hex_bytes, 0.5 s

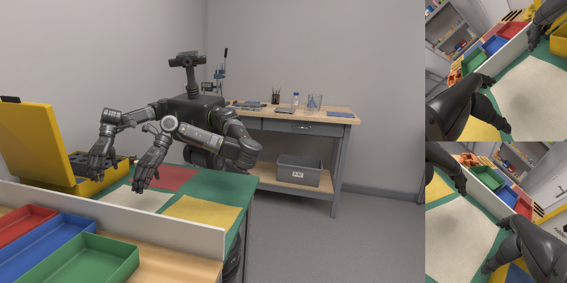R -393 415 947, 7 100 -2, -17 -1 -99, 96, tips 15 -12 123, 21 104 125, 3 106 125, -13 107 122, -28 101 104. L -230 425 885, -7 100 2, 47 1 88, 96, tips 15 12 123, 22 -106 124, 4 -106 126, -13 -107 122, -28 -104 102. Base. Camera 1307, 1 29 96, 100 -2 0

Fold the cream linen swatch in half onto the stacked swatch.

8068419DE8008008000148008008008008008008008008008008008008008008007DC7EE9A1800800800011800800800800800800800800800800800800800800800800800800
